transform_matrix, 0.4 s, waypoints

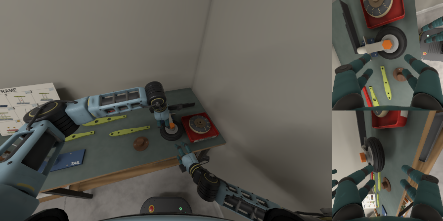R 367 -77 898, 78 32 -53, -49 -20 -85, 58, tips 19 -37 131, 19 37 131, -19 37 131, -19 -37 131. L 484 5 1024, 25 -14 -96, -97 -1 -25, 70, tips 19 43 132, 19 -43 131, -19 -42 131, -19 42 131. Base. Head 0 48. Camera 132 0 1483, 67 0 -74, 0 -100 0
right matrix: 0.376 -0.493 0.784 0.367 -0.926 -0.197 0.321 -0.077 -0.004 -0.847 -0.531 0.898; gripper: 0.058; thumb: 0.019 -0.037 0.131; index: 0.019 0.037 0.131; middle: -0.019 0.037 0.131; ring: -0.019 -0.037 0.131
left matrix: -0.030 -0.968 0.251 0.484 -0.990 -0.006 -0.141 0.005 0.138 -0.253 -0.958 1.024; gripper: 0.070; thumb: 0.019 0.043 0.132; index: 0.019 -0.043 0.131; middle: -0.019 -0.042 0.131; ring: -0.019 0.042 0.131
base: 0.000 0.000 0.000
head: -0.001 0.837

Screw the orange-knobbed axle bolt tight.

right matrix: 0.376 -0.489 0.787 0.367 -0.927 -0.197 0.320 -0.077 -0.001 -0.850 -0.527 0.898
left matrix: -0.069 -0.897 0.436 0.456 -0.967 -0.047 -0.250 0.040 0.245 -0.439 -0.865 1.064; middle: -0.019 -0.043 0.131; ring: -0.019 0.043 0.131
base: -0.001 0.001 0.000
